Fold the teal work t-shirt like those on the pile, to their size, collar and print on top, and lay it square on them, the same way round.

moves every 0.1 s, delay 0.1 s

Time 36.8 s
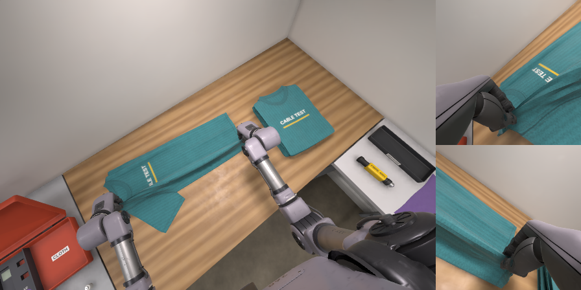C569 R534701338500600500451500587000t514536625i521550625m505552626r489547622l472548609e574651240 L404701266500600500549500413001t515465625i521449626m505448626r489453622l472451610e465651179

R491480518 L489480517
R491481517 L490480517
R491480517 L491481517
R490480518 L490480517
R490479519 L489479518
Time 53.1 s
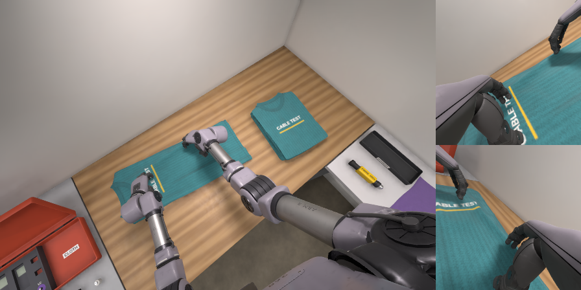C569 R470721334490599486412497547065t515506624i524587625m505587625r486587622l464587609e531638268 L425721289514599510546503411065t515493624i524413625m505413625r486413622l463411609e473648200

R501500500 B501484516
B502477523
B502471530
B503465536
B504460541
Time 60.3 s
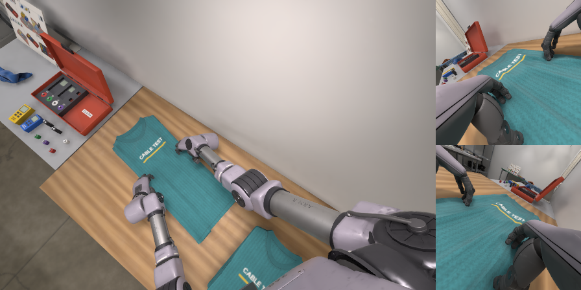C569 R461730325490599486411497545065t515506624i524587625m505586625r486587622l464587609e523637268 L424730286513599511549503413066t515494624i524413625m505414625r486414622l463411609e470652198

Rm500502501 Lt500499500
Lt501498500
Rt499501500m500503501r500501500 Lm500498501
Rm500503501 Lr500498500
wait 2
Rt500505500i500496500m500497501r500496500l501497500 Lt500495500i500503500m500503500r500504500l501503500
Rt500506500i499495500m500495501r500495500l501495500 L501502500t500494500i500505500m500505500r500505500l501505500
R501503498t500506500i500495500r500495500 Lm500505500r500505500
Rt500505500i500495500m500495500r500495500l501496500 L501503499t500495500i500505500m500505500r500505500l501504500
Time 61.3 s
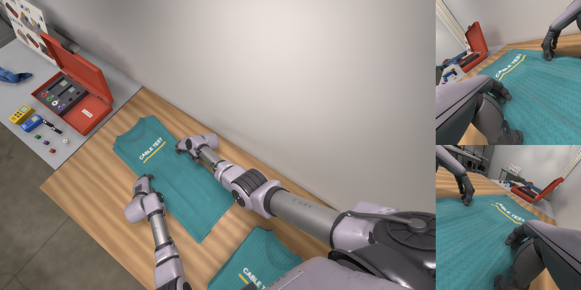C569 R460730325490599487411497545059t515510624i524584625m505584625r486584622l464584610e523637268 L424730286513599511549503413061t515491624i524416625m505415625r486415621l464415610e470652198

Rt500505500i500495500m500495500r500495500l501496500 Lt500495500i500505500m500505500r500505500l501505500
Ri500495500m500495500r500495500l501496500 L502503498i500505500m500505500r500505500l501505500
Rt500504500i500495500m500495500r500495500l501496500 L502504498t500495500i500505500m500505500r500505500l501504500
Rt500504500i500495500r500495500l501496500 Li500505500m500505500r500505500l501505500
Rt500504500i500495500m500496501r500495500l501496500 Lt500495500i500505500m500505500r500505500l501505500
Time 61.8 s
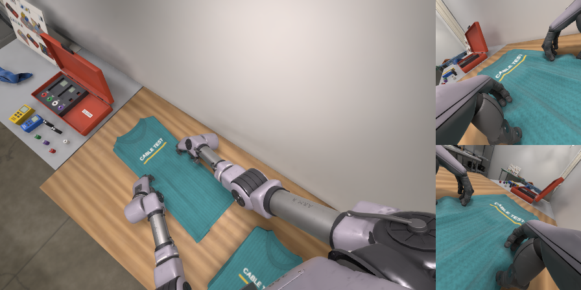C569 R460730325490599487411496545047t515515624i523576625m505579625r487577622l466577610e523636268 L424730286513599511549503413050t515487624i523423625m505422625r486422621l465422609e470652198

Rt500504500i500495500m500496501r500495500l501496500 Li500505500m500505500r500505500l501505500
Rt500504500i500495500m500496501r500495500l501496500 Lt499495500i500505500m500505500r500505500l501505500
Rt500504500i500495500m500496500r500495500l501496500 Lt499495500i499505500m500505500r500505500l501505500
Rt500504500i500495500m500496500r500495500l501495500 Lt499495500i499505500m500504500r500505500l501505500
Rt500504500i500495500m500496500r500495500l501495500 Lt500495500i499505500m500504500r500504500l501505500
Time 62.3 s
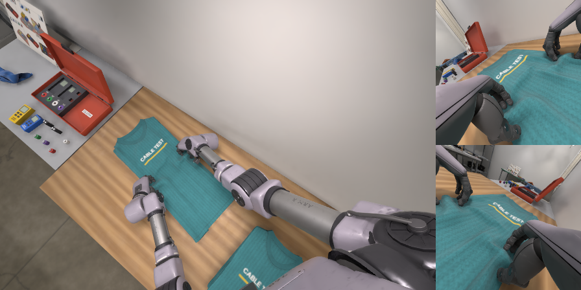C569 R460730325490599487411497545036t515521624i522569625m505574625r487569622l467571610e523636268 L424730286513599511549503413038t515483624i522431626m505429625r487429621l467430609e470652198

Rt500504500i500495500m500496501r500495500l501495500 L502503498t500495500i499506500m500504500r500504500l501505500
Rt500505500i499495500m500496501r500495500l501494500 Lt500494500i499506500m500504501r500504500l501505500
Rt500505500i499494500r500495500l501494500 Lt500494500i499506500m500504501r500504500l501505500
R503504497t500505500i499494500m500496501r500495500l501494500 Lt500494500i499506500m500505500r500504500l501505500
Rt500505500i499494500m500496501r500495500l501494500 L502504497t500494500i499506500m500506500r500505500l501505500
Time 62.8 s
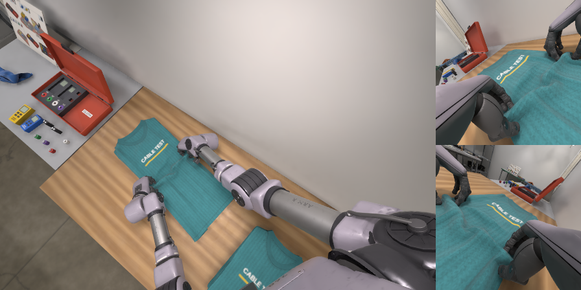C569 R460730325490599487411497545024t515526624i522562626m505569625r488562622l469562610e523636268 L424730286513599511549503413026t515477625i522439626m505434626r488434621l469438609e470652198

Rt500505500i499493500m500496501r500495500l501494500 Lt499494500i499507500m500505500r500505500l501505500
R503503497t500506499i499493499m500496500r501494500l501494500 Lt499493500i499507499m500505500r500505500l501505500
Rt500507500i499492499m500496501r501494500l501494500 Lt499493500i499508499m500505500r500505500l501506500
Ri499492498m500496500r501494500l501494500 Lt500492499i499507498m500505500r500505500l501506500
R502504497t500502499m500496500r501494499l501495499 Lt500497499m500505500r500505500l501506500
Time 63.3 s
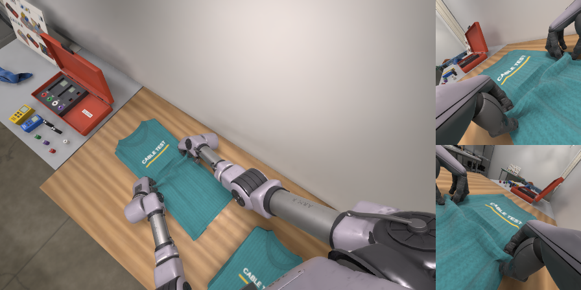C569 R460730325490599487411497545014t515530625i521554626m505563625r489554622l471553610e523636268 L424730286513599511549503413012t515471625i521448626m505442625r488441622l470446610e470652198

Rm500495500r500494499 Lm500505500r500505500
R503503497i500498499 Li500501500m500505500r500505500
Rm500496500 L502504497i500501500m500506500r500505500
R503504496m500495500 Lm500506500r500506500
Rt501510498i500495499m500499500r500502500l500502500 L502504497t500490498i499506498m500502499
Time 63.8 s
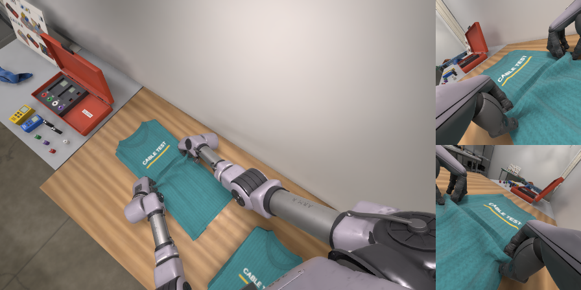C568 R457729329490599487410497544012t515528625i521552626m505558625r489547622l472548609e520635272 L421728290513599511549503413009t515472625i521448626m505448626r489448622l472451610e468650202

Rt502525492i499488495m500496498r500502500 Lt502474492i499514494m500506496
Rt504538484i498480491m500492496r500501500 Lt504461483i498521490m500509494
Rt505541481i498477489m500490496 Lt505458480i498522489m500511494
Rr500498500l500499501
Rt505538481i498475488r500497500l500498500 Lt505459480i498522488r501507497
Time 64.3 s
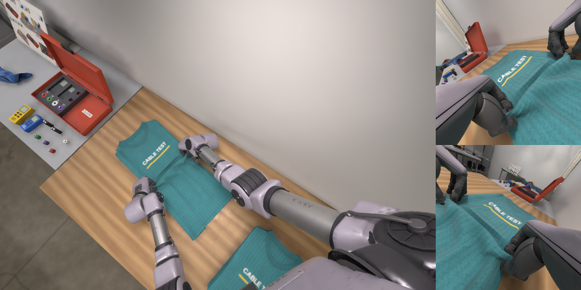C569 R460730325490599487411497545005t515534624i521552626m505555624r489550622l471550609e523636268 L424730286513599511549503413003t515469625i521451625m505450625r489451622l472452610e470652198

Rt506539480i498474487m500490496 Li498523488m500512494
Rl500499500 Lt505459480
Rt506540480m500490496
hold
hold
Rm500490495
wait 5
R501499500 L499500500
R498494502499500500500 L497495502500500499500
